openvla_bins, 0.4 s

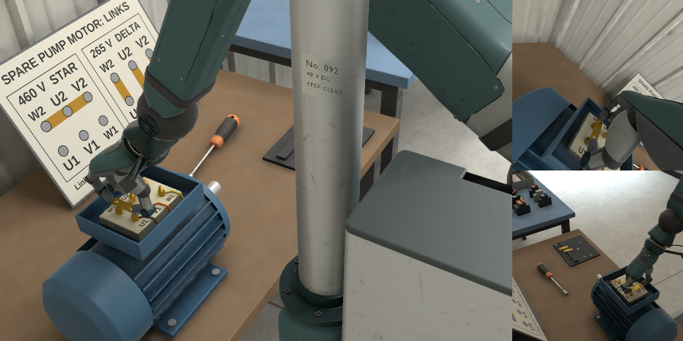R -198 57 975, 7 77 64, -83 -31 46, 26, tips 16 19 107, 16 75 108, 6 45 64. Base. Camera 868, -6 -77 -64

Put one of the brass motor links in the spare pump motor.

128 133 133 128 128 128 29 128 128 128 128 128 128 128 128 128 128 128 128
